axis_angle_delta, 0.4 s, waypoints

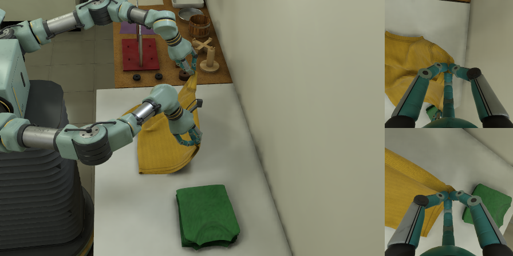R 687 -196 941, 46 0 -89, -4 -100 -2, 2, tips 0 -9 146, 7 5 146, -8 2 146. L 721 115 1013, 47 0 -89, 79 46 41, 1, tips 0 7 147, 7 -5 148, -8 -6 146. Base. Camera 466 -1160 1995, 15 69 -71, 99 -15 6

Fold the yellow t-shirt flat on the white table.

right position: 3.4 0.2 -3.3; rotation: -0.10 -0.98 0.16 6.0; gripper: 4.8; thumb: 0.0 3.3 -2.5; index: -3.8 -2.3 -4.1; middle: 4.0 -2.0 -4.2
left position: 3.6 0.2 -2.8; rotation: -0.09 -0.97 0.21 6.0; gripper: 5.2; thumb: 0.0 -3.5 -2.8; index: -4.2 2.5 -4.6; middle: 3.8 2.3 -4.0
base: 0.0 0.0 0.0
